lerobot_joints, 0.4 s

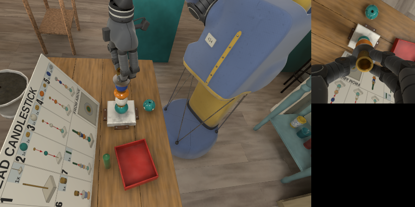R joints 137 18 -113 106 -71 40 87, 664 11 257, 0 0 -100, 1 100 0, 21, tips 0 -22 176, 15 21 177, -15 22 177. Torso joints 465. Camera 862 399 663, -44 -44 -79, -82 54 16
{"j1.pos": 136.7, "j2.pos": 18.1, "j3.pos": -112.7, "j4.pos": 106.5, "j5.pos": -71.0, "j6.pos": 40.2, "j7.pos": 87.0, "grip.pos": 14, "thumb_x.pos": 0.0, "thumb_y.pos": -22.2, "thumb_z.pos": 175.9, "index_x.pos": 15.2, "index_y.pos": 20.8, "index_z.pos": 177.4, "middle_x.pos": -15.2, "middle_y.pos": 22.0, "middle_z.pos": 177.4, "t1.pos": 464.8}

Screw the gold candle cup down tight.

{"j1.pos": 137.3, "j2.pos": 17.9, "j3.pos": -113.4, "j4.pos": 106.6, "j5.pos": -70.0, "j6.pos": 40.7, "j7.pos": 111.7, "grip.pos": 4, "thumb_x.pos": 0.0, "thumb_y.pos": -9.5, "thumb_z.pos": 171.2, "index_x.pos": 15.2, "index_y.pos": 12.5, "index_z.pos": 174.7, "middle_x.pos": -15.2, "middle_y.pos": 13.1, "middle_z.pos": 174.6, "t1.pos": 464.5}
